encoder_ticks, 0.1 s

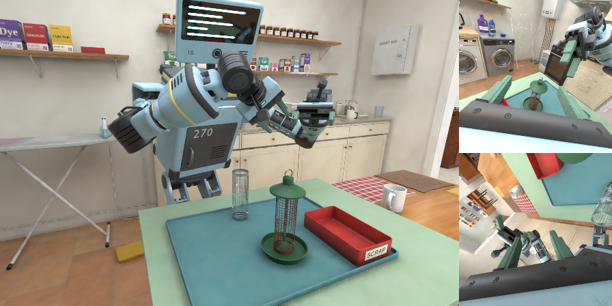R joints 104 32 -54 81 -62 82 74, 547 -74 355, -12 81 -58, -44 -56 -70, 56. L joints 77 34 -36 112 -109 51 -4, 572 59 346, 51 -83 -23, -85 -52 -3, 92. Torso joints 432. Base. Camera 1006 -586 439, -77 58 -25, 60 80 0
3234,2410,1432,2969,1345,2986,2894,56,2929,2432,1640,3317,811,2627,2005,92,432,0,0,2048

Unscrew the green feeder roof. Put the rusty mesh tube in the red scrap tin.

3300,2347,1336,2885,1294,3029,3077,56,2919,2401,1608,3286,780,2621,2000,92,432,0,0,2048
